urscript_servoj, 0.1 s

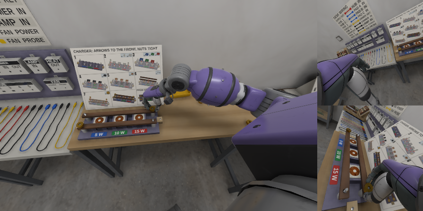R joints 52 58 -36 118 54 -63 14, 472 -207 73, 0 0 -100, 86 51 0, 25, tips 15 27 125, 23 67 125, 6 66 125, -10 40 66. L joints 126 116 -46 138 112 -95 27, 240 360 378, 0 0 -100, -100 0 0, 96, tips 15 12 123, 21 -106 124, 4 -106 125, -13 -107 122. Torso joints 441. Base. Head -32 49. Camera 148 -41 503, 56 -35 -75, -53 -85 0
servoj([0.8999, 1.0199, -0.6260, 2.0679, 0.9493, -1.0943, 0.2439]) # right
rq_move(189) # right
set_thumb([0.015, 0.027, 0.125]) # right
set_index([0.023, 0.067, 0.125]) # right
set_middle([0.006, 0.066, 0.125]) # right
set_ring([-0.010, 0.040, 0.066]) # right
servoj([2.1911, 2.0175, -0.8029, 2.4058, 1.9588, -1.6538, 0.4794]) # left
rq_move(0) # left
set_thumb([0.015, 0.012, 0.123]) # left
set_index([0.021, -0.106, 0.124]) # left
set_middle([0.004, -0.106, 0.125]) # left
set_ring([-0.013, -0.107, 0.122]) # left
set_torso([0.441])
set_base([0.000, 0.000, 0.0000])
set_head([-0.5544, 0.8501])

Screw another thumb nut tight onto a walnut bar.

servoj([0.8977, 1.0165, -0.6285, 2.0675, 0.9436, -1.0926, 0.2459]) # right
rq_move(236) # right
set_thumb([0.015, 0.031, 0.124]) # right
set_index([0.023, 0.062, 0.125]) # right
set_middle([0.006, 0.061, 0.125]) # right
set_base([0.000, 0.000, -0.0003])
set_head([-0.5520, 0.8484])
